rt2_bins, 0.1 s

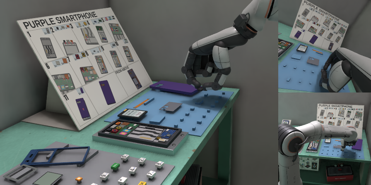R 568 -218 812, 13 15 -98, 96 -25 9, 0, tips 25 52 155, 26 80 157, 9 62 96, -14 59 85, -31 57 77. Base. Camera 281 654 1098, 47 -83 -30, -88 -47 -5

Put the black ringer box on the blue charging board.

0 128 145 128 129 129 131 255 128 128 128 128 128 128 128 128 128 128 128 128 128 128 128 128 128 128
